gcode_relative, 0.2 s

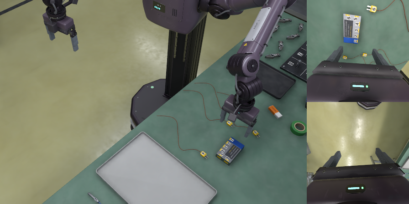R 539 -226 215, 0 0 -100, 0 100 0, 110. L 457 487 93, 0 0 -100, -13 -99 0, 92. Camera 1217 589 1059, -55 -33 -77, -53 85 2

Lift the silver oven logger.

T1 G91 G1 X0.2 Y0.3 Z0.1
T2 G91 G1 X19.9 Y16.0 Z-19.4 A0.2 B0.3 C-1.2 S92.0
